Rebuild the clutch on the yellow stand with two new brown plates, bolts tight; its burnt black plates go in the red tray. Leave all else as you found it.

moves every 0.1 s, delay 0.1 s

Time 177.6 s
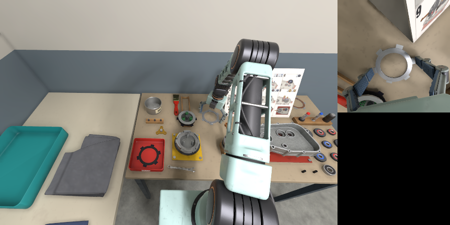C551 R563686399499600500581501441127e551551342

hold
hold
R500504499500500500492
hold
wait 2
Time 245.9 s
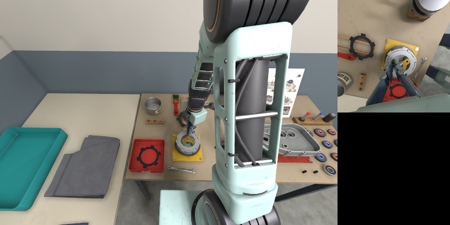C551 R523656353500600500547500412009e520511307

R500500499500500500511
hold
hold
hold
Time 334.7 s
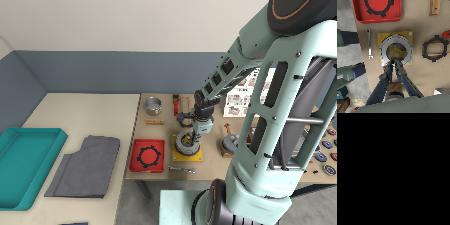C551 R529657342499600500493500600009e540508304

R499500496499556500500
R498500497499555500500
R497500497499555500500
R497500498499555500500
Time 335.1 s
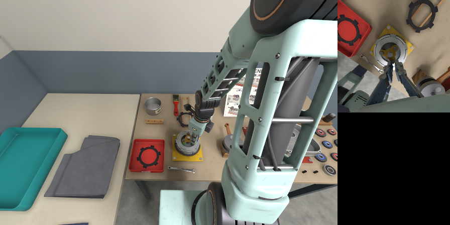C551 R528657340499600499576501565009e532508303

R497500498500551499500
R497500499500543499500
R498500499500525500500
R500500500499509501500
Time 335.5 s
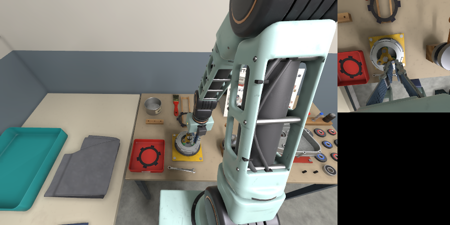C551 R527657340500600500600500505009e526507303

R500500500
hold
R500500500500496500507
R501500500500481500500
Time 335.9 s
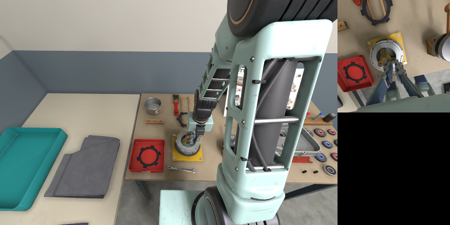C551 R527657340499600499600501497009e526508303

R502500500501464500500
R504500501501451500500
R504500502500444500500
R503500503500441500500
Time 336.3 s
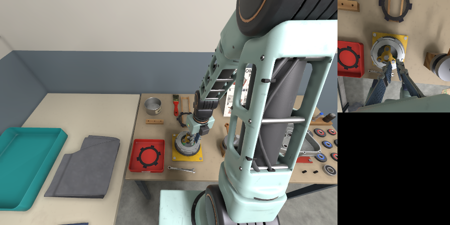C551 R528657340499600500585501553016e532508303

R502500503500442500500e513501502
R501500503500442500500
R500500504500442500500
R500500504500443500500
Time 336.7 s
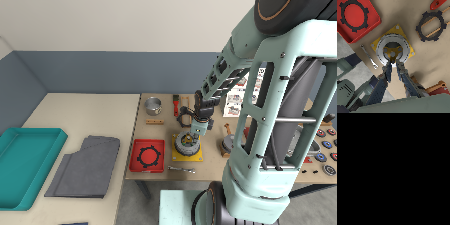C551 R528657341500600499512501599016e539508304

R500500503500447500500
R500500502500466500500
hold
hold
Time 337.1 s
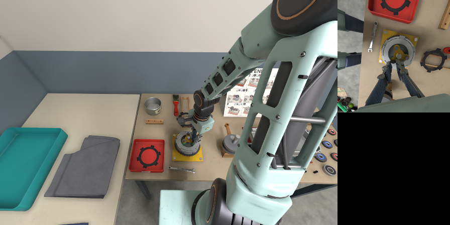C551 R528657343500600499452501588016e543509305

hold
R500500499500506500492
R500500499500514500500
R500500498500530500500
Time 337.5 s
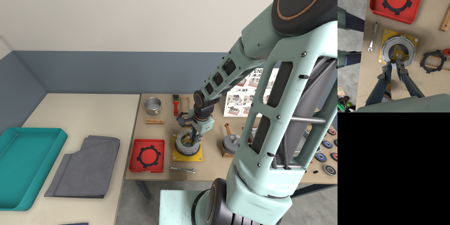C551 R528657342500600499455501589016e543509305

R501500496500545500500
R500500496500553500497
R499500496500556500500
R499500496499555500500
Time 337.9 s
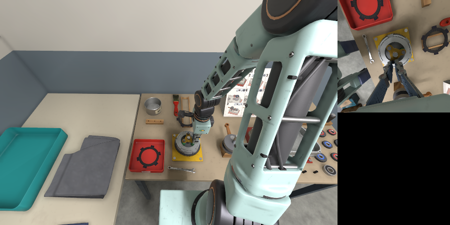C551 R529657342499600500513500599009e538508304

R498500497499556500500
R497500497499555500500
R497500498500554500500
R497500498500551500500
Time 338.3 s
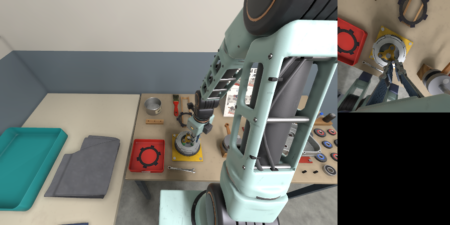C551 R528657340499600499588501547009e529508303

R497500499500544500500
R498500499499526500500
hold
hold
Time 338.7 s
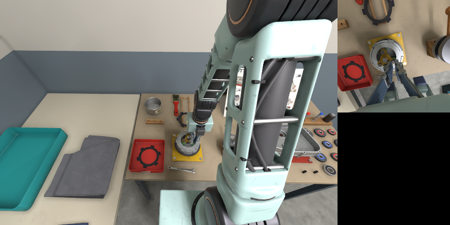C551 R527657340499600499600501498009e526508303

hold
R501500500500481500507
R502500500500461500500
R503500501500449500500
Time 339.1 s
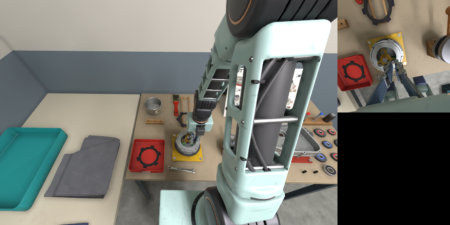C551 R527657340500600499600500508012e527508303

R504500502500445500500
R503500503500442501500
R502500503500442501500
R502500504500441500500
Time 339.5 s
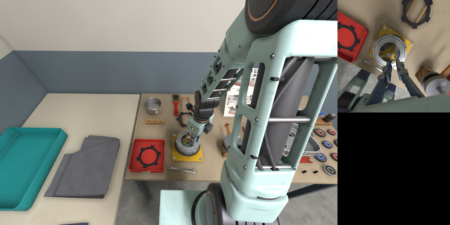C551 R528657340499600499563501577016e534508304

R501500504500442500500
R500500504500443500500e513503501
R500500503500446500500e512503501
R499500502500467501500
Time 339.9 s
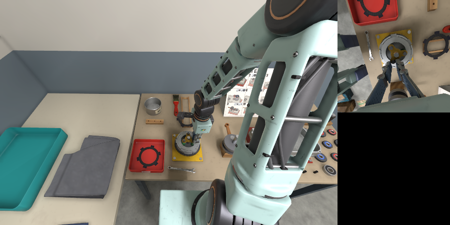C551 R528657342500600499470501595016e542509305

R500500501500489501500
R500500500
hold
R500500500500501500484
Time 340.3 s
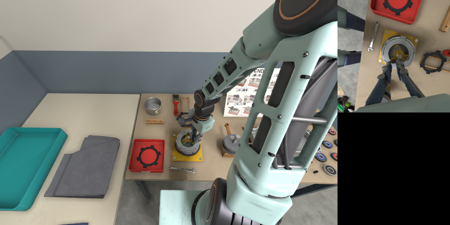C551 R528657343499600499452501588016e543509305

R500500500500506500500
R500500499500514500500
R501500497500530500500
R501500496500545499500
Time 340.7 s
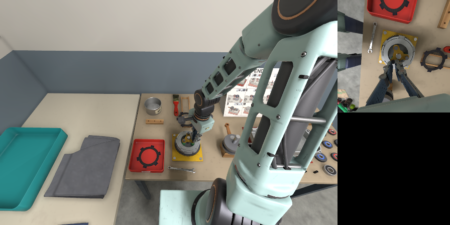C551 R528657343499600499461500592009e543509305

R500500496500552499500
R499500496500555500500
R498500496499555500500
R498500497499555500500
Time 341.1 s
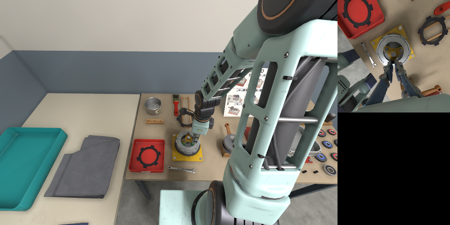C551 R528657341499600500534500594009e536508304

R497500497499556500500
R497500498500555500500
R497500498500551500500
R497500499500543500500
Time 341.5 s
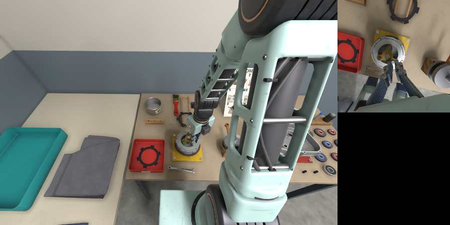C551 R527657340499600500596501529009e528507303

R498500500500526500500
hold
R500500500500502500500
hold
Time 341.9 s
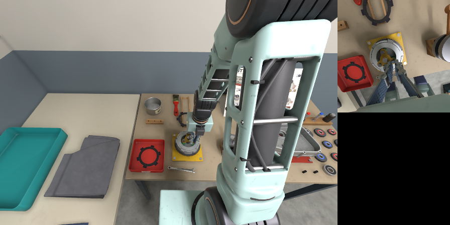C551 R527657340500600500600500498009e526508303

hold
R501500500500482500510
R502500500500463500507
R503500501500451500500
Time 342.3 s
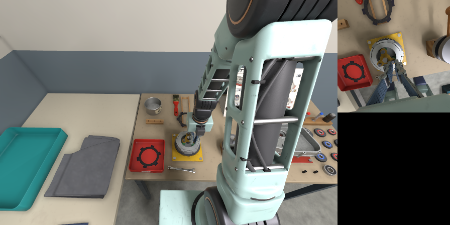C551 R527657340500600500600500508009e527507303

R503500502500447500500
R503500502500449500500
R502500502500455500500
R501500502500473500500
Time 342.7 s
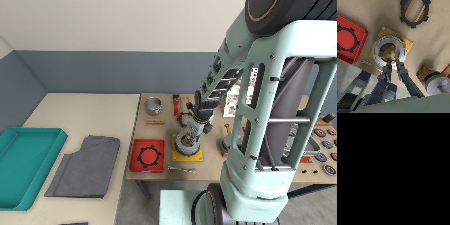C551 R528657340500600500568501574016e533508303

R500500501500491500500
R500500500
R500500500500500500500
R500500500500500500484
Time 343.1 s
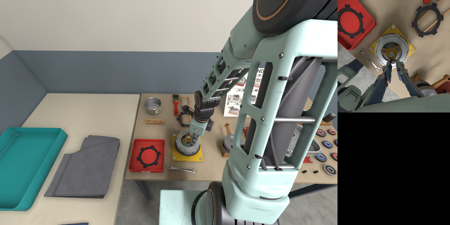C551 R528657341499600499547501588016e535508304

R500500500
hold
hold
hold
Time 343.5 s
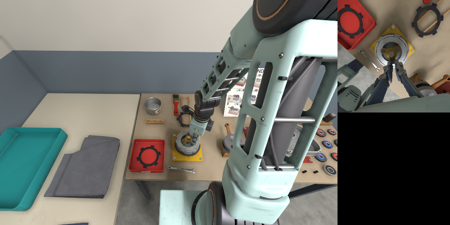C551 R528657341500600500547501588009e535508304

hold
R500500499500502500500
R500500499500513500500
R499500498499526500500
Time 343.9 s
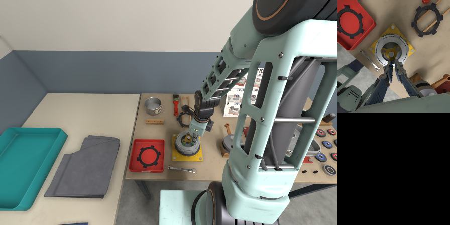C551 R528657341499600500550501587009e535508304

R499500498499531500500
R499500498500530500500
R499500499500519500500
R499500499500507500500
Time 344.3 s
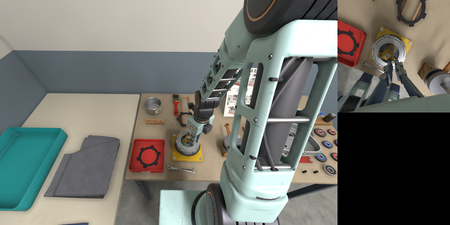C551 R528657340499600499582501558009e532508303

R500500500
hold
R500500500500501500510
R500500500500500500506
